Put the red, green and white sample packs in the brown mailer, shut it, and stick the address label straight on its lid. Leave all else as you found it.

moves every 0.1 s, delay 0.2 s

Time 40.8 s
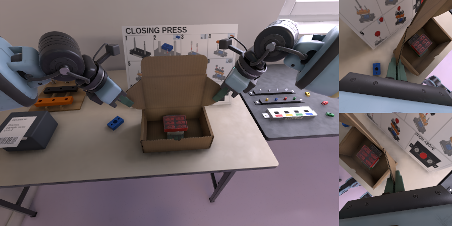C547 R535581343468592523558500582002e610539280 L467581337535586536571500430002e384539278

R494501495499519499500 L507502496500482500500
R494501496499518499500 L507502496499482500500
R494501496499518499500 L508502497499482500500
R494501496499518499500 L508502498499482500500
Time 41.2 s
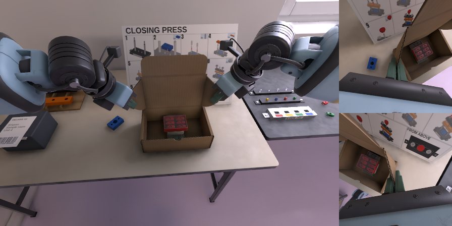C547 R533581341475592531578500563002e610538281 L470581336524586544588500452002e388538281

R493500497499518499500 L508503498499482500500e520497512
R493501498499518499500e488493507 L508503499500482500500e521495512
R492501498500518500500 L509503499501482500500
R492502497501518500500 L509504499502482500500
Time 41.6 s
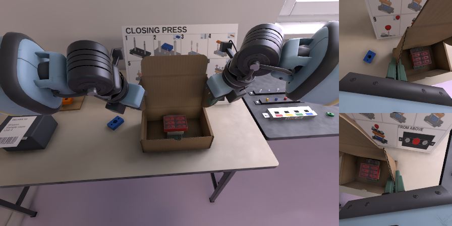C547 R530581340484592537592500540002e606536283 L474581334511586549598500478002e395536286

R492502496504517500500 L509505499504483500500
R493504495506516501500 L508507498506484500500
R494506494509513502500 L507509496510487500500
R496508493513510502500 L505511494513490500500
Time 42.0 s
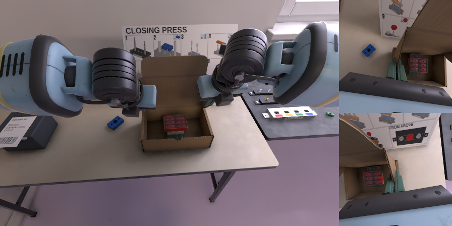C547 R527582338494589544599500514002e602536285 L477581334497583555600500505002e404537290

R498509493515505501500 L503512494515495500500
R500510494516500500500 L501513494515500501500
R501511494516497500500e508510495 L500514494516503502500e503507501
R501510494515496499500 L499514494514504503500e504501501
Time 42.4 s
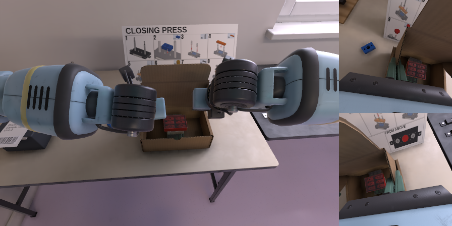C547 R526585335497578563600502501002e603540285 L479585331489569571599498517002e408541292

R501509495511496499500 L499512496511504503500e504496502
R501507497507496499500 L499509497507503502500e503496502
R500504499503497499500 L499507498
L500505499499501501500
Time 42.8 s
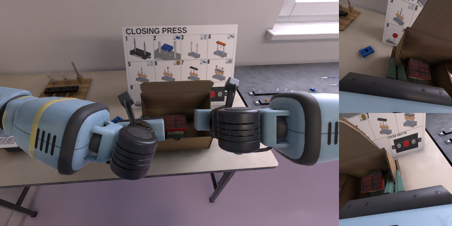C547 R527588333494562579600501507002e606544283 L479588329491551585599498512002e410540293

hold
hold
R499502500498500500520
hold
hold
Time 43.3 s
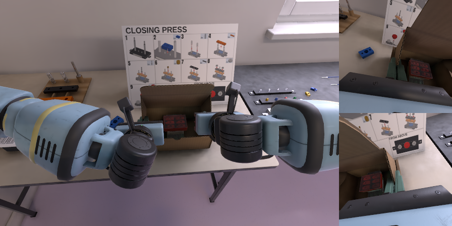C547 R527588333493560580600501508006e607544283 L479589329491549586599499511002e410540293

hold
R501495495
R502487485
R503482478500498500500
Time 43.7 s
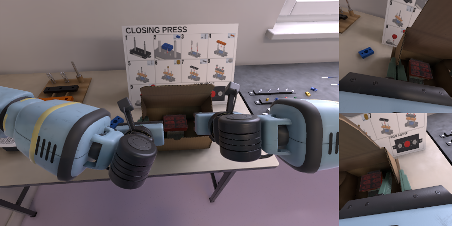C547 R527588332493561579600501508022e607544283 L479589329491549587599499511002e411540293

R504480476499496499500
R507481482497493498500e515483489
R509485490495489498500e521482483
R511488496494486498503
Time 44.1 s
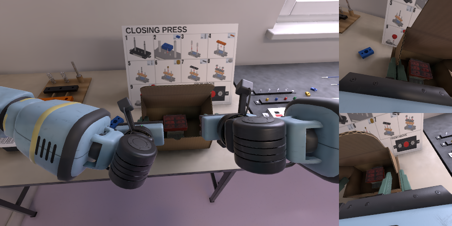C547 R529580323489562577599499514022e612539280 L479589329491549587599499511002e411540293

R512489498494484497500 L500504500
R513488499494483497500
R513488499494483497500
R513488499494483497500
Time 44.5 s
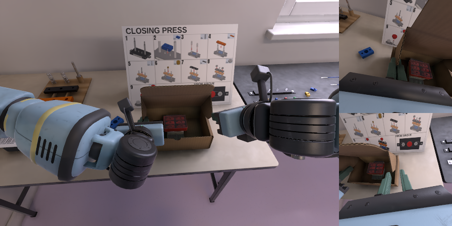C547 R534575322476569568593497536025e623534270 L479589329491549587599499511002e411540293

R513489499494483497500e516489479 Le499500500
R513489498494483497504e512489481
R513488498494483497500
R511488500494482497506
